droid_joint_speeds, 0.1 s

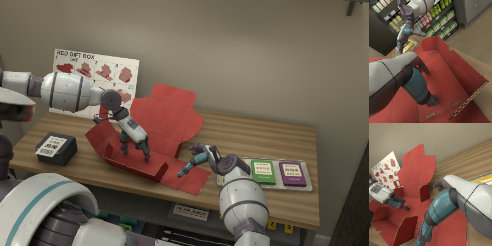R joints 70 54 -52 94 110 -42 22, 742 -164 57, -24 82 -51, 97 21 -12, 119, tips 23 -31 142, 30 146 143, 5 147 143. L joints 113 40 -103 94 113 -46 -48, 715 52 22, 1 0 -100, -3 100 0, 52, tips 21 -8 153, 21 -108 154, 9 -54 93. Torso joints 444. Base. Camera -255 -677 1057, 72 38 -59, 48 -88 2

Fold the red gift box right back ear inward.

[0.28, -0.34, 0.01, -0.72, 0.43, -0.90, -0.14, 0.00, -0.004, -0.031, -0.042, 0.000, 0.036, -0.037, 0.005, 0.036, -0.032, 0.00, 0.00, 0.00, 0.00, 0.00, 0.00, 0.01, 0.56, 0.000, 0.000, 0.000, 0.000, 0.000, 0.000, 0.000, 0.000, 0.000, 0.000, 0.000, 0.000, 0.00]
